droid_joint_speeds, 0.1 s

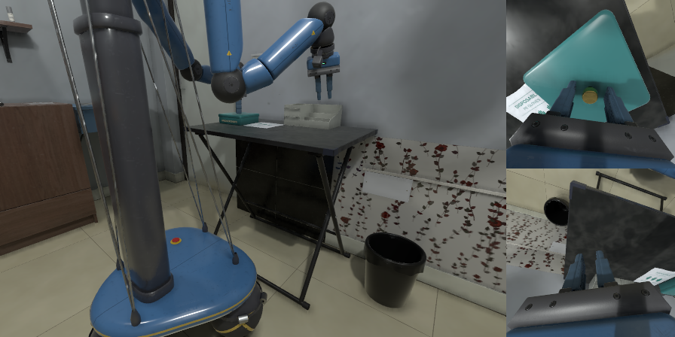R joints 37 -5 136 16 -113 -54, 381 -369 908, 38 3 -92, -41 90 -14, 22. L joints 2 31 70 0 -101 -46, 617 234 808, 0 0 -100, 70 72 0, 52. Torso joints 636. Base. Camera -422 -715 922, 74 60 -31, 63 -78 0

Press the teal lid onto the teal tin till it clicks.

[0.00, 0.00, 0.00, 0.00, 0.00, 0.00, 0.76, 0.00, 0.03, 0.24, 0.00, -0.27, 0.00, 0.45, 0.000, 0.000, 0.000, 0.00]
